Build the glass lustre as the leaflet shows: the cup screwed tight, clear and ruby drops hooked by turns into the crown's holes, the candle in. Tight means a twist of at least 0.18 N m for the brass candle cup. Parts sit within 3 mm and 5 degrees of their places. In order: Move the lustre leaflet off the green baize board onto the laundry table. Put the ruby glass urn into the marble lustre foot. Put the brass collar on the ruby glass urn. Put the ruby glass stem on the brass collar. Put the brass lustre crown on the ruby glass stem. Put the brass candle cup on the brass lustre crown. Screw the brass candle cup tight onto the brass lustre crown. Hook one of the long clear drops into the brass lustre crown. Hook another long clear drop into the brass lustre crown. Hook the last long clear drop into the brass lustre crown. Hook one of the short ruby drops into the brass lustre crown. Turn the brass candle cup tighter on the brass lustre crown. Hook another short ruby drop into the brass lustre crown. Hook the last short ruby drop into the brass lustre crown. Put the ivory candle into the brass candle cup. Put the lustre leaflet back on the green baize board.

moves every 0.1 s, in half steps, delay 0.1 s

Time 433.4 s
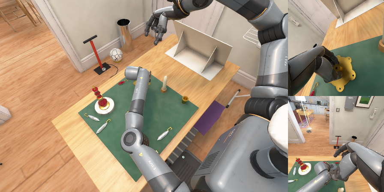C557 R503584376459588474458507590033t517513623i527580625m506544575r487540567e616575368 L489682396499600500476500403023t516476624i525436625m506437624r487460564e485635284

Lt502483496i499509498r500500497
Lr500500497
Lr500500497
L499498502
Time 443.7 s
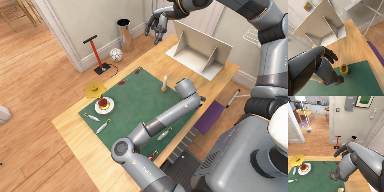C557 R504584376459588474458507590033t517513623i527580625m506544575r487540567e616575368 L554666358500600500460500408056t517489624i527417625m506417625r487460567e477637276

hold
L500500500
L500498500
hold
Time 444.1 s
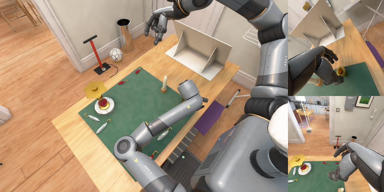C557 R503584376459588474458507590033t517513623i527580625m506544575r487540567e616575368 L556668358500600500460500408056t517489624i527417625m506417625r487460567e479638277

hold
hold
L498512499
L497526498
L497532498
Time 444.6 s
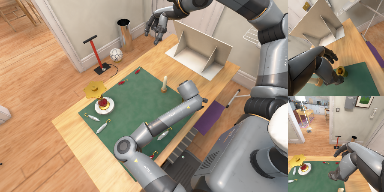C557 R503584376459588474458507590033t517513623i527580625m506544575r487540567e616575368 L556670358500600500460500408056t517489624i527417625m506417625r487460567e479638276

L497532500
L500530500
L500526500499500502500
L500516500
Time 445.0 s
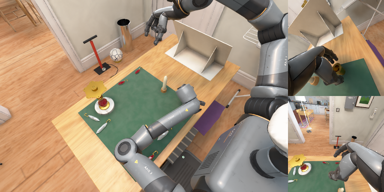C557 R503584376459588474458507590033t517513623i527580625m506544575r487540567e616575368 L556677358500600500460500408056t517489624i527417625m506417625r487460567e479642275

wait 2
Lt500496500i500502500m500503500
Lt500494500i500504500m500505500
Lt500494500i500504500m500505500
Lt500495500i500505500m500505500
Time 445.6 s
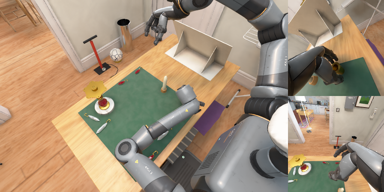C557 R503584376459588474458507590033t517513623i527580625m506544575r487540567e616575368 L555678358499600500460500408051t517487624i527419625m506420625r487460567e479642275

Lt500496500i500505500m500505500
Lt500496500i499506500m500505500
Lt500496500i499506500m500505500
Lt500496500i499506500m500505500
